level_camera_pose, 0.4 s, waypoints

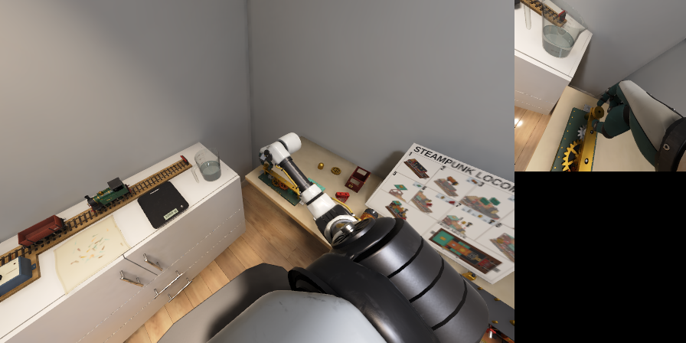R 43 605 579, -1 100 0, -56 -1 83, 17, tips 12 26 124, 18 71 125, 6 45 69, -10 42 61, -21 40 55. Base. Head -34 48. Camera 677, 0 75 67, 100 0 0
R511651395499600500444499583017t500500500i500500500m500500500r500500500l500500500 B500500500 E500500

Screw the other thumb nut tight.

R511651395499600500444499583000t490514500i511486499m500500499
